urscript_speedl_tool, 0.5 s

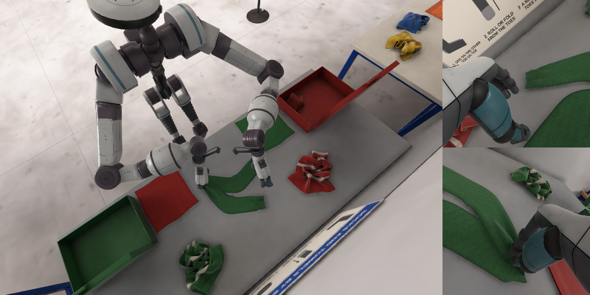R -169 1143 325, -1 100 -2, -8 -2 -100, 0, tips 19 52 152, 30 60 154, 3 60 154. L 125 1084 333, 2 100 0, -46 1 89, 70, tips 21 -13 153, 30 -103 155, 6 -103 154. Base. Camera 1988, -6 90 42, 100 7 0

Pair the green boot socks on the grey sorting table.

speedl(in_tool([0.000, 0.000, 0.000, 0.00, 0.00, 0.00]), a=5) # right
rq_move(255) # right
set_thumb([0.000, 0.000, 0.000]) # right
set_index([0.000, 0.000, 0.000]) # right
set_middle([0.000, 0.000, 0.000]) # right
speedl(in_tool([0.064, -0.105, 0.011, 0.00, 0.00, 0.35]), a=5) # left
rq_move(104) # left
set_thumb([0.000, 0.000, 0.000]) # left
set_index([0.000, 0.000, 0.000]) # left
set_middle([0.000, 0.000, 0.000]) # left
set_base([0.000, 0.000, 0.000])
